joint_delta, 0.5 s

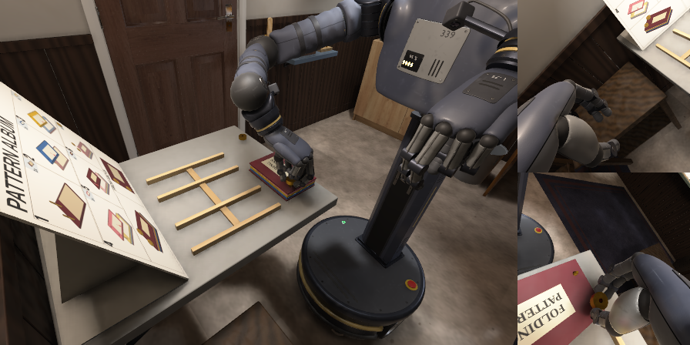R joints 69 23 -76 83 106 -80 -73, 469 -11 52, 0 1 -100, -62 78 1, 18, tips 14 29 124, 24 62 125, 6 62 125, -10 43 56, -22 42 50. L joints 82 66 -62 134 68 -91 63, 450 235 235, 0 0 -100, -100 0 0, 34, tips 15 -23 125, 24 -71 126, 6 -71 126, -10 -40 66, -21 -39 60. Torso joints 688. Base. Camera 800 366 451, -42 -67 -61, -86 51 4

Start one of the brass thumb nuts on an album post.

R491499498495494504492485t501514496i499493497m500494498r500500500l500500500 L500500500499500500500501t500500500i500500500m500500500r500500500l500500500 B500500500
